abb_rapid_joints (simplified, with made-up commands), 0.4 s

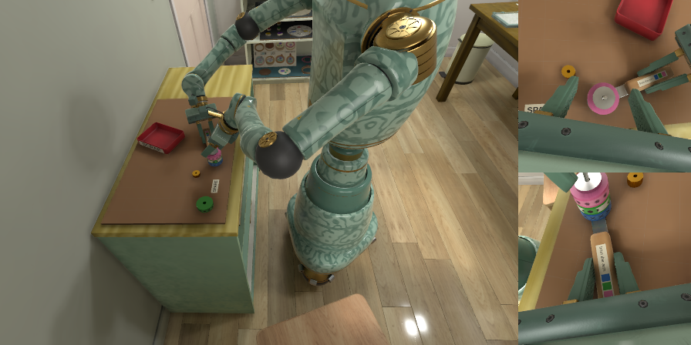R joints 64 28 -87 61 -77 64 -107, 503 -87 28, -12 69 -71, 99 16 0, 27. L joints 73 26 -101 106 45 -72 -83, 490 21 95, 57 -27 -78, -40 -92 3, 71. Torso joints 373. Base. Camera 397 739 728, -6 -67 -74, -99 15 -6
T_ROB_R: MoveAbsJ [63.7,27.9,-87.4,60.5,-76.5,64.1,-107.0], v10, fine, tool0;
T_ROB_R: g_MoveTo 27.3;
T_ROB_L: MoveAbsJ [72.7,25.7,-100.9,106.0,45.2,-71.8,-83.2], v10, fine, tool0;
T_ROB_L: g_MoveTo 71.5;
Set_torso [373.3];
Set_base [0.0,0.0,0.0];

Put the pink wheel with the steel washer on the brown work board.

T_ROB_R: MoveAbsJ [63.7,27.9,-87.2,60.5,-76.3,64.2,-107.2], v10, fine, tool0;
T_ROB_R: g_MoveTo 0.1;
T_ROB_L: MoveAbsJ [69.7,27.0,-102.1,107.3,33.4,-68.3,-83.1], v30, fine, tool0;
